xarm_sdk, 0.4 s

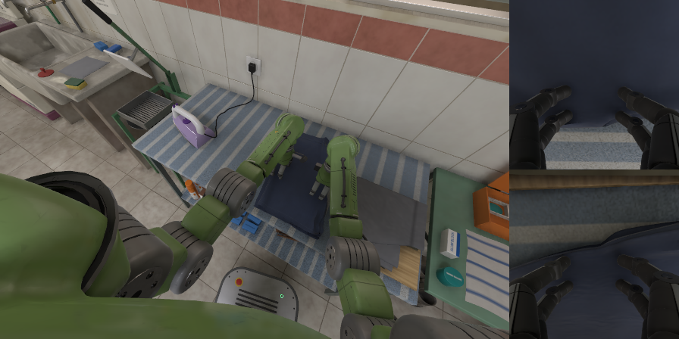R 535 -136 846, 0 0 -100, -97 25 0, 59, tips 18 -38 147, 18 38 147, -18 37 147, -18 -38 146. L 582 36 848, 0 0 -100, -97 26 0, 58, tips 18 37 147, 18 -37 146, -18 -37 146, -18 38 146. Base. Camera 102 19 1544, 53 15 -83, 27 -96 0
right.set_servo_cartesian([535.3, -135.9, 846.1, -179.9, 0.3, -104.7])
right.set_gripper_position(400)
right.move_thumb(18.2, -37.6, 147.0)
right.move_index(18.4, 37.7, 146.9)
right.move_middle(-18.4, 37.3, 146.8)
right.move_ring(-18.4, -37.6, 146.4)
left.set_servo_cartesian([581.7, 36.4, 848.1, -179.9, 0.0, -104.9])
left.set_gripper_position(393)
left.move_thumb(18.2, 37.3, 146.6)
left.move_index(18.4, -37.1, 146.3)
left.move_middle(-18.4, -37.5, 146.3)
left.move_ring(-18.4, 37.8, 146.5)
base.move(0.0, 0.0, 0.0)

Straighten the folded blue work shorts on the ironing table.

right.set_servo_cartesian([535.9, -136.0, 841.8, -180.0, 0.3, -104.7])
right.set_gripper_position(401)
right.move_thumb(18.1, -37.1, 147.0)
right.move_index(18.4, 37.4, 146.9)
right.move_middle(-18.4, 37.5, 146.7)
right.move_ring(-18.4, -37.4, 146.4)
left.set_servo_cartesian([581.5, 36.8, 844.1, -179.9, -0.1, -104.8])
left.set_gripper_position(396)
left.move_thumb(18.2, 37.5, 146.6)
left.move_index(18.4, -37.4, 146.4)
left.move_middle(-18.4, -37.2, 146.3)
left.move_ring(-18.4, 37.4, 146.7)
base.move(0.0, -0.2, 0.0)
